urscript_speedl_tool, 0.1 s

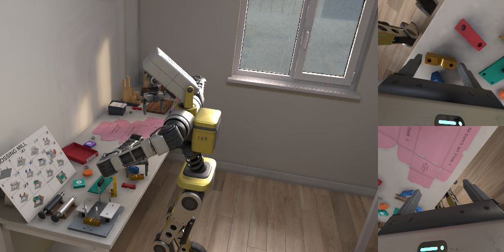R -170 841 1893, 1 100 0, 86 -1 52, 104. L -218 1043 1495, 0 100 0, -97 0 -23, 90. Base. Camera 1072, 3 44 90, 100 -6 0

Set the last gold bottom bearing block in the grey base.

speedl(in_tool([0.000, 0.000, 0.000, 0.00, 0.00, 0.00]), a=5) # right
rq_move(15) # right
speedl(in_tool([0.000, -0.002, -0.007, 0.00, 0.00, 0.00]), a=5) # left
rq_move(112) # left
set_base([0.000, 0.000, 0.00])
